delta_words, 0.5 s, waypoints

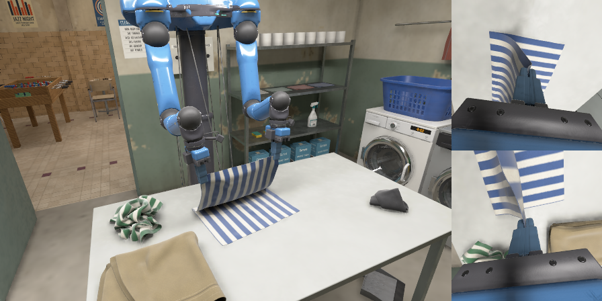R -95 448 805, 12 99 -1, 50 -7 -86, 2. L 188 446 974, -5 99 -12, 52 -8 -85, 2. Base. Camera 1476, -1 39 92, 100 3 0

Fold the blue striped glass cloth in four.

R right 1 near 2 tipaway 0 close 2 L near 1 tipaway 1 close 2 B500500500
